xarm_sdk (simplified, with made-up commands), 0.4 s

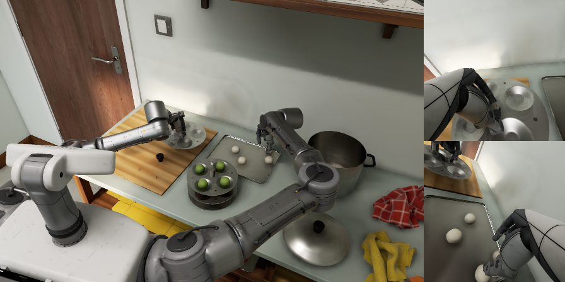R 785 -314 899, -2 3 -100, 80 60 0, 30, tips 13 19 134, 17 83 136, 6 47 80, -11 43 71. L 777 26 901, 9 -32 -94, -97 -26 -1, 5, tips 17 -35 122, 18 -65 124, 7 -49 68, -11 -46 61. Base. Camera -237 -385 1768, 74 21 -64, 27 -96 -1
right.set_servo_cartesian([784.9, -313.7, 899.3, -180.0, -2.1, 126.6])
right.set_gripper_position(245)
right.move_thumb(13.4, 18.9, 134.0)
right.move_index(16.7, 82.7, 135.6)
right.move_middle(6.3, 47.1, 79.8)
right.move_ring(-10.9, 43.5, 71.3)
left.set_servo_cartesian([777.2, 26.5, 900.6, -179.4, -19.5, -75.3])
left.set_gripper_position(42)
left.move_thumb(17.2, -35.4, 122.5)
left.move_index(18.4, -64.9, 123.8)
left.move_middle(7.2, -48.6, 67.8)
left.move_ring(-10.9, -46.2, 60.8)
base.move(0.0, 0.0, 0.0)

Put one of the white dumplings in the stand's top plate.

right.set_servo_cartesian([832.8, -335.2, 875.5, -179.9, 0.2, 126.5])
right.move_thumb(13.1, 19.0, 134.0)
right.move_index(16.7, 82.3, 135.7)
right.move_middle(6.2, 47.2, 79.9)
right.move_ring(-10.9, 43.5, 70.8)
left.set_servo_cartesian([688.2, -1.7, 950.2, -179.9, -19.6, -93.4])
left.set_gripper_position(0)
left.move_thumb(17.2, -47.6, 118.3)
left.move_index(20.6, -53.3, 118.2)
left.move_middle(7.2, -48.6, 67.7)
left.move_ring(-10.8, -46.2, 60.7)
